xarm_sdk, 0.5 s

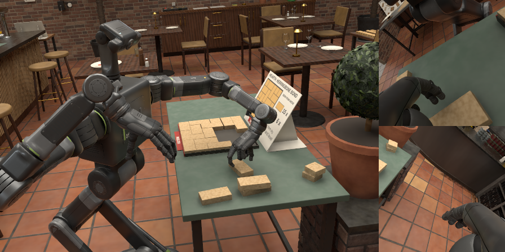R 332 -290 349, 0 0 -100, 94 35 0, 96, tips 15 -12 123, 21 106 124, 4 106 125, -13 107 122, -28 104 102. L 417 253 49, 0 0 -100, 69 72 0, 74, tips 15 -2 124, 23 -91 126, 6 -92 125, -10 -40 66, -22 -39 59. Base. Camera 783 -969 783, -40 82 -41, 91 41 -7
right.set_servo_cartesian([331.5, -290.0, 349.2, 179.8, -0.2, 110.3])
right.set_gripper_position(850)
right.move_thumb(14.9, -12.0, 123.1)
right.move_index(21.1, 105.7, 124.2)
right.move_middle(3.9, 106.3, 125.3)
right.move_ring(-12.5, 106.7, 121.6)
right.move_little(-28.2, 104.4, 102.2)
left.set_servo_cartesian([416.6, 253.4, 48.8, -179.8, 0.1, 136.2])
left.set_gripper_position(657)
left.move_thumb(14.7, -2.5, 124.5)
left.move_index(23.4, -91.5, 125.6)
left.move_middle(6.4, -92.0, 125.3)
left.move_ring(-9.6, -40.4, 66.3)
left.move_little(-21.5, -39.0, 59.0)
base.move(0.0, 0.0, 0.0)

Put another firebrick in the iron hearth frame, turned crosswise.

right.set_servo_cartesian([331.7, -290.2, 349.0, 179.8, -0.2, 110.3])
left.set_servo_cartesian([415.6, 255.0, 48.0, -179.8, 0.1, 136.4])
left.set_gripper_position(663)
left.move_thumb(14.8, -2.4, 124.5)
left.move_index(24.2, -91.6, 126.2)
left.move_middle(6.4, -91.4, 125.3)
left.move_ring(-9.6, -40.4, 66.4)
left.move_little(-21.2, -39.0, 58.5)
